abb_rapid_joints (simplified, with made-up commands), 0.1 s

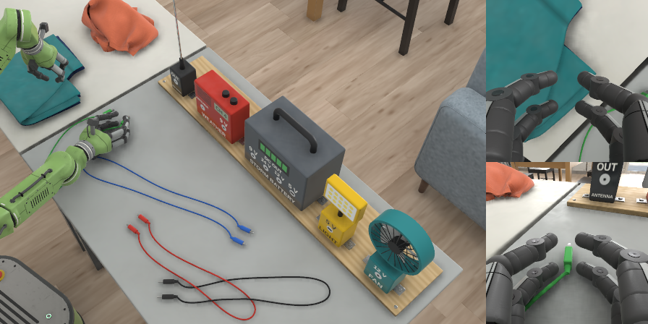R joints -7 -33 69 39 84 0 6, 640 -130 29, 96 12 -26, 12 -99 0, 18, tips 18 -17 147, 18 17 146, -18 17 146, -18 -17 146. L joints -16 27 18 78 111 145 -112, 620 92 122, 24 11 -96, 43 -90 0, 20, tips 18 18 147, 18 -18 146, -18 -18 146, -18 18 146. Torso joints 643. Base. Camera -5 -1033 1331, 47 33 -82, 57 -82 0
T_ROB_R: MoveAbsJ [-6.9,-33.0,68.5,39.2,83.6,0.1,6.0], v10, fine, tool0;
T_ROB_R: g_MoveTo 17.9;
T_ROB_R: Set_thumb [18.4,-17.0,146.8];
T_ROB_R: Set_index [18.4,16.9,146.5];
T_ROB_R: Set_middle [-18.4,17.4,146.2];
T_ROB_R: Set_ring [-18.4,-17.2,146.4];
T_ROB_L: MoveAbsJ [-15.5,27.4,18.1,78.1,111.5,145.1,-112.0], v10, fine, tool0;
T_ROB_L: g_MoveTo 20.1;
T_ROB_L: Set_thumb [18.4,18.2,146.7];
T_ROB_L: Set_index [18.4,-18.0,146.1];
T_ROB_L: Set_middle [-18.4,-17.6,146.2];
T_ROB_L: Set_ring [-18.4,17.6,146.2];
Set_torso [642.6];
Set_base [0.0,0.0,0.0];

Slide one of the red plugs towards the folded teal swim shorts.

T_ROB_R: MoveAbsJ [-5.0,-35.2,73.1,37.3,84.2,-4.9,6.9], v200, fine, tool0;
T_ROB_R: g_MoveTo 17.5;
T_ROB_R: Set_thumb [18.4,-16.2,146.6];
T_ROB_R: Set_index [18.4,16.6,146.6];
T_ROB_R: Set_middle [-18.4,17.3,146.3];
T_ROB_R: Set_ring [-18.4,-17.1,146.5];
T_ROB_L: Set_thumb [18.4,17.7,146.0];
T_ROB_L: Set_index [18.4,-18.3,146.2];
T_ROB_L: Set_middle [-18.4,-17.6,146.4];
T_ROB_L: Set_ring [-18.4,17.6,146.4];
